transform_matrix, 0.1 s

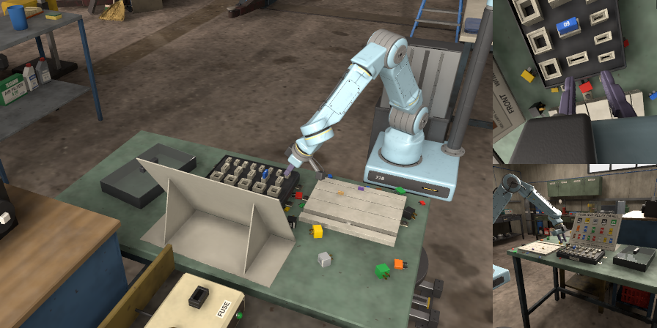R 517 -304 93, -4 -44 -90, -100 10 0, 36. Base. Camera 1688 81 941, -76 -34 -56, -41 91 -1
matrix: -0.087 -0.995 -0.043 0.517 -0.891 0.098 -0.443 -0.304 0.446 0.000 -0.895 0.093; gripper: 0.036
base: 0.000 0.000 0.000

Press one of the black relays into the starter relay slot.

matrix: -0.119 -0.991 -0.057 0.513 -0.914 0.132 -0.384 -0.253 0.389 0.006 -0.921 0.093
